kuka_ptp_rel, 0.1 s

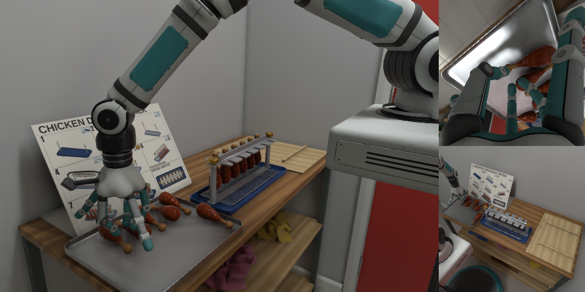R joints -39 56 83 0 41 124, 532 389 849, 0 0 -100, 9 -100 0, 24, tips 0 -20 146, 109 -35 133, 12 16 146, -11 16 146, -111 -36 131. Torso joints 745. Base. Camera 0 747 1234, 57 -76 -30, -79 -61 2

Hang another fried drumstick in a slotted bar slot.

PTP_REL {A1 -0.03, A2 0.23, A3 -0.19, A4 -0.02, A5 0.07, A6 0.68}
GRIP(24.6)
